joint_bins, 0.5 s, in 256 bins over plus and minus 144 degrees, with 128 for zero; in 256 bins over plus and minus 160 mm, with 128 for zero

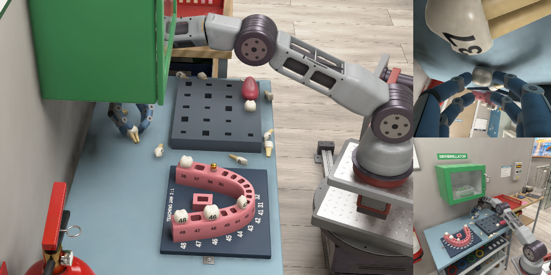R joints 75 60 42 48 103 136, 668 -603 36, 60 53 -60, -76 60 -25, 28, tips 18 -22 147, 18 23 147, -18 20 146, -18 -20 146. Torso joints 166. Base. Camera 1925 143 1100, -73 -32 -60, -41 91 3

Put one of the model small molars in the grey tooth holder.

129 125 131 128 129 128 26 128 129 127 128 126 127 128 126 128 128 129 128 128 128 128 128
